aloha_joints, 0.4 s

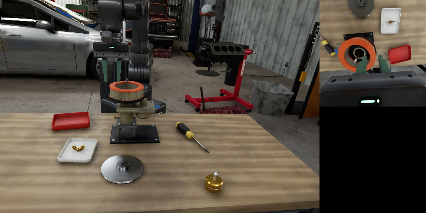R joints 50 18 83 0 79 -7, 283 -372 227, 0 0 -100, -68 -73 0, 31. Torso joints 385. Base. Camera 863 -846 439, -56 73 -39, 77 63 7
[0.878, 0.313, 1.457, -0.001, 1.370, -0.127, 0.29, 0.385, 0.000, 0.000, 0.000]

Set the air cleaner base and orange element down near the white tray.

[0.882, 0.353, 1.542, -0.003, 1.248, -0.130, 0.29, 0.385, 0.000, 0.000, 0.000]
